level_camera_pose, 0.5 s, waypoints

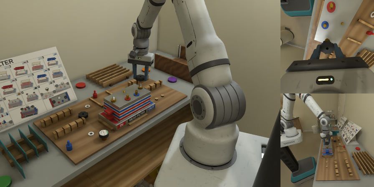R 8 519 1044, 0 100 0, -95 0 31, 44. Base. Camera 703, 1 50 86, 100 -1 0
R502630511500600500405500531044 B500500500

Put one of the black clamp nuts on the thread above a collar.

R502631511500600500401500485034
